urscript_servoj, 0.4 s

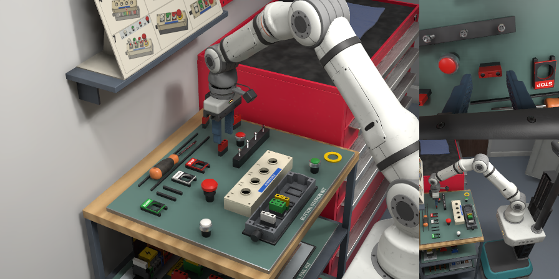R joints 22 43 85 0 51 -19, 634 -228 874, 1 0 -100, 5 100 0, 45. Torso joints 462. Base. Camera -116 1024 1799, 45 -71 -54, -85 -52 -3
servoj([0.3786, 0.7552, 1.4849, 0.0029, 0.8936, -0.3325])
rq_move(152)
set_torso([0.462])
set_base([0.000, 0.000, 0.0000])

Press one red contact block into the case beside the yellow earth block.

servoj([0.3729, 0.7930, 1.4956, -0.0063, 0.8430, -0.3264])
rq_move(244)
